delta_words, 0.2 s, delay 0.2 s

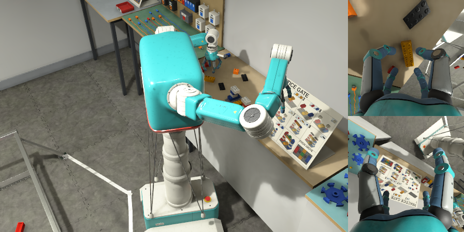R 351 967 1145, -1 100 0, -29 0 96, 126, tips 0 -73 123, 72 0 123, 0 72 123, -72 0 123. L 160 1283 1831, 0 100 -1, 21 -1 -98, 57, tips 0 35 123, 36 0 123, 0 -35 123, -36 0 123. Base. Camera 1375, -3 67 74, 100 5 0

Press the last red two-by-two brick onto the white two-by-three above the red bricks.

R right 0t500500500i500500500r500500500 L left 13 up 4 away 24 tipaway 0 close 9t500496500i496500500m500505500r504500500 B500500500
